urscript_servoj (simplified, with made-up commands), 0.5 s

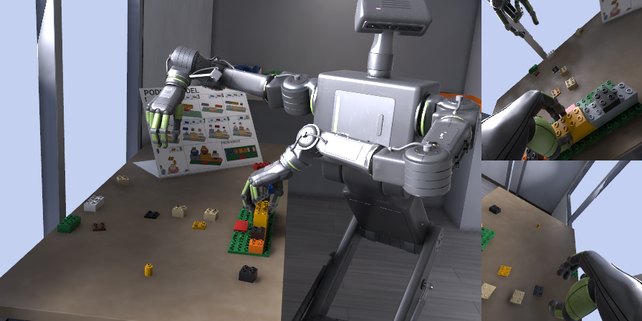R joints 65 95 -49 119 90 -67 16, 396 -394 942, 0 0 -100, 98 20 0, 45, tips 15 17 124, 23 76 125, 6 77 125, -10 41 66, -22 39 59. L joints 80 10 -93 116 50 -62 52, 321 -143 801, 0 -4 -100, -46 88 -4, 25, tips 15 -26 124, 23 -67 125, 6 -66 124, -10 -43 56, -22 -42 51. Torso joints 294. Base. Camera 1439 547 1293, -79 -54 -27, -58 81 6
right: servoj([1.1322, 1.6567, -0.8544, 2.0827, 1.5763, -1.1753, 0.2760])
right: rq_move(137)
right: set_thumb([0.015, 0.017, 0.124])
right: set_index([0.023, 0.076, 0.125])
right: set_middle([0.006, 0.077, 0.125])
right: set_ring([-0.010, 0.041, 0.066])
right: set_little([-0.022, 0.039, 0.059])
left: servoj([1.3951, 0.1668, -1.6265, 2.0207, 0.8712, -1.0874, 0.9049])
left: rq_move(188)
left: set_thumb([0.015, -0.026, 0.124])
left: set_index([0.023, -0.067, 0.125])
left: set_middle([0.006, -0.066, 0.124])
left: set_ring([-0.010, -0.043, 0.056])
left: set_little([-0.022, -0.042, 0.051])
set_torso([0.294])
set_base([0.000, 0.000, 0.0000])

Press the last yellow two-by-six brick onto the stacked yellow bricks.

right: servoj([1.0423, 1.5978, -0.9147, 1.9962, 1.2346, -1.1717, 0.6958])
right: rq_move(136)
right: set_thumb([0.014, 0.017, 0.124])
right: set_little([-0.021, 0.039, 0.060])
left: servoj([1.4226, 0.1557, -1.6313, 2.0071, 0.9164, -1.0896, 0.9009])
left: rq_move(171)
left: set_thumb([0.015, -0.022, 0.124])
left: set_index([0.024, -0.071, 0.125])
left: set_middle([0.006, -0.070, 0.124])
left: set_ring([-0.010, -0.043, 0.055])
left: set_little([-0.021, -0.042, 0.051])
set_base([0.000, 0.000, 0.0003])
